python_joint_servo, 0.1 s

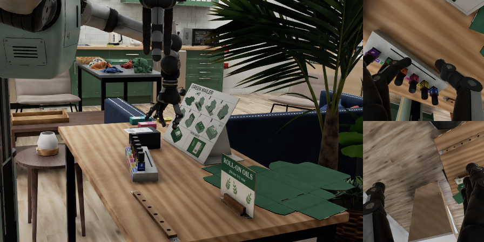R joints 164 55 -134 131 -84 42 63, 364 -303 499, 0 0 -100, 0 100 0, 126, tips 0 -75 145, 23 74 147, 0 74 147, -23 74 147. L joints 66 78 -84 104 -74 -9 -109, 418 462 160, 1 1 -100, 71 -70 0, 38, tips 0 28 145, 23 -100 131, 0 -28 147, -23 -102 129. Torso joints 853. Base. Camera 365 -1249 566, 6 97 -22, 100 -5 3
right.servo_j([2.870, 0.960, -2.337, 2.293, -1.466, 0.729, 1.094])
right.gripper.move(0.126)
right.move_thumb(0.000, -0.075, 0.145)
right.move_index(0.023, 0.074, 0.147)
right.move_middle(0.000, 0.074, 0.147)
right.move_ring(-0.023, 0.074, 0.147)
left.servo_j([1.160, 1.358, -1.466, 1.822, -1.297, -0.164, -1.911])
left.gripper.move(0.038)
left.move_thumb(0.000, 0.028, 0.145)
left.move_index(0.023, -0.100, 0.131)
left.move_middle(0.000, -0.028, 0.147)
left.move_ring(-0.023, -0.102, 0.129)
torso.move(0.853)
base.move(0.000, 0.000, 0.000)

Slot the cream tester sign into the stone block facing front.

right.servo_j([2.867, 0.958, -2.339, 2.288, -1.465, 0.728, 1.091])
left.servo_j([1.177, 1.298, -1.448, 1.828, -1.352, -0.172, -1.781])
left.gripper.move(0.028)
left.move_thumb(0.000, 0.023, 0.145)
left.move_index(0.023, -0.103, 0.129)
left.move_middle(0.000, -0.022, 0.147)
